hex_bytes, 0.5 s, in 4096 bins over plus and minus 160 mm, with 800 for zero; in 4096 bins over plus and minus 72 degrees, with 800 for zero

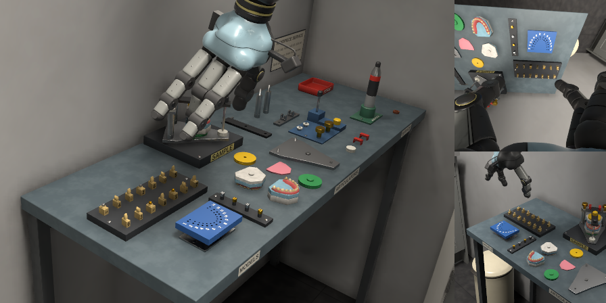R 20 360 870, -20 97 14, -59 0 -81, 102, tips 0 -64 176, 30 125 157, 0 62 178, -30 125 157. Camera 589, 4 45 89, 100 -9 0

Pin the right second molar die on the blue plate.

7D69E68797FF7ED7E3538800800800800800800800800800800800800
